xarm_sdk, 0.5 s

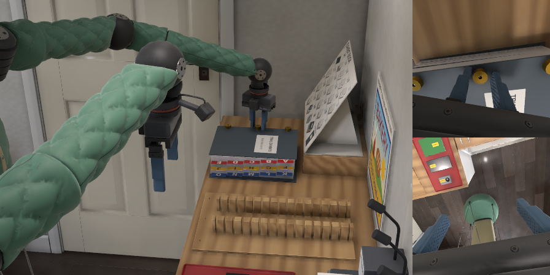R 625 -146 488, 0 0 -100, 0 -100 0, 110. L 729 863 95, 0 0 -100, 93 -37 0, 32. Base. Camera 869 -1155 1081, -14 88 -46, 99 15 -2
right.set_servo_cartesian([625.1, -145.9, 487.5, 179.9, 0.1, 0.0])
right.set_gripper_position(850)
left.set_servo_cartesian([728.7, 863.3, 94.5, -179.9, 0.3, 68.4])
left.set_gripper_position(250)
base.move(0.0, 0.0, 0.0)

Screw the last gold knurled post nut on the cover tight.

right.set_servo_cartesian([624.9, -145.9, 487.5, 179.9, 0.1, 0.0])
left.set_servo_cartesian([727.9, 862.9, 93.7, -179.9, 0.1, 131.9])
